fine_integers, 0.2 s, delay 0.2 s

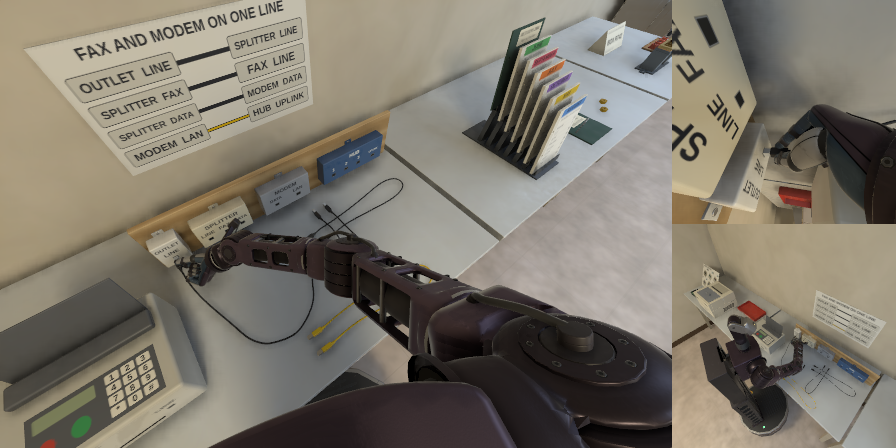R 523 239 57, 44 90 -1, -20 9 -98, 0, tips 8 31 105, 15 46 106, 6 38 52, -9 36 47, -19 36 43. Base. Head -19 55. Camera 118 -24 656, 54 -18 -82, -32 -95 0
52253,23860,5711,-14964,5218,-1794,0,764,3145,10457,1452,4647,10647,554,3751,5241,-879,3629,4697,-1872,3553,4272,0,0,0,-3268,9637

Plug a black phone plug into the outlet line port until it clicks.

52843,24058,6016,-15055,5350,-1669,0,1427,5246,9613,1730,2346,9632,552,3752,5233,-887,3640,4672,-1843,3559,4283,-1,-6,-4,-3268,9637
